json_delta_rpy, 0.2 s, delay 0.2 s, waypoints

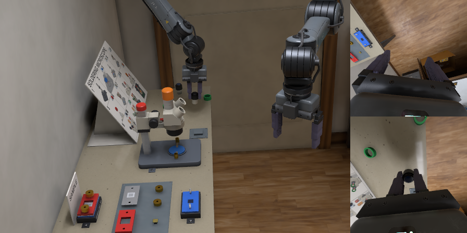R 62 -273 87, 3 -6 -100, -57 82 -6, 28. L 479 359 313, 0 0 -100, 0 100 0, 94. Base. Camera 1498 827 1027, -66 -56 -49, -60 79 -10

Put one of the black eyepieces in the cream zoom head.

{"right": {"position": {"x": 60.6, "y": 65.1, "z": 49.6}, "rotation": {"roll": -9.2, "pitch": -6.6, "yaw": 0.5}, "grip": 0.00}, "left": {"position": {"x": -0.1, "y": 1.0, "z": 0.1}, "rotation": {"roll": 0.1, "pitch": 0.0, "yaw": 0.0}}, "base": {"forward": -0.1, "left": -0.1, "turn_left": 0.0}}
